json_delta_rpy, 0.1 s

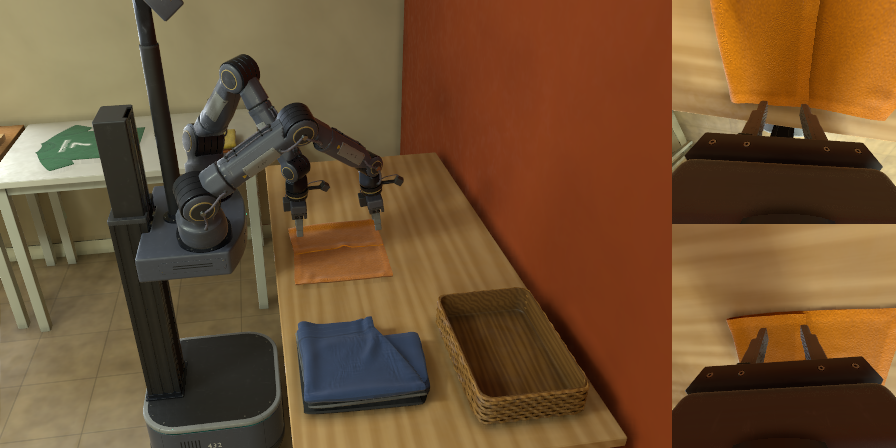R 592 -29 80, 14 12 -98, 0 -99 -12, 47. L 343 -29 82, 0 12 -99, 0 -99 -12, 46. Base. Camera 256 -1776 1111, 10 86 -50, 99 -13 -3

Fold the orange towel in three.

{"right": {"position": {"x": -0.5, "y": -2.9, "z": 0.6}}, "left": {"position": {"x": 0.7, "y": 2.5, "z": 0.7}, "rotation": {"roll": -0.3, "pitch": -0.1, "yaw": 0.0}}}
